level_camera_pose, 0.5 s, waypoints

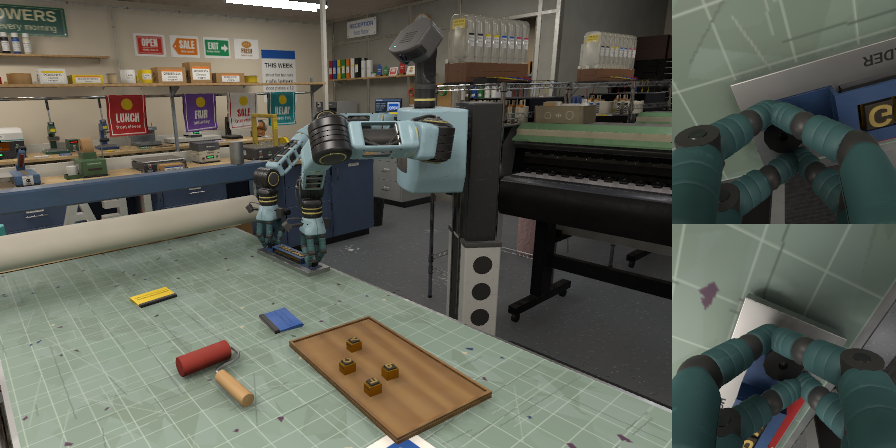R -231 476 1552, 0 100 0, 46 0 89, 0, tips 19 -9 132, 19 -2 127, -19 13 132, -19 5 125. L -78 473 1361, 0 100 0, -37 0 93, 0, tips 20 -2 127, 19 -10 133, -19 4 126, -19 12 133. Base. Camera 514, -1 26 97, 100 3 0
R442619638500600500546500589000t500500500i500500500m500500500r500500500 L480618590500600500463500593000t500500500i500500500m500500500r500500500 B500500500

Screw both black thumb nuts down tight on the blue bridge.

R442619638500600500466500594019t499493499i500522506m500503499r500472507 L480619590500600500406500535022t498523504i500491498m500476506r500504498
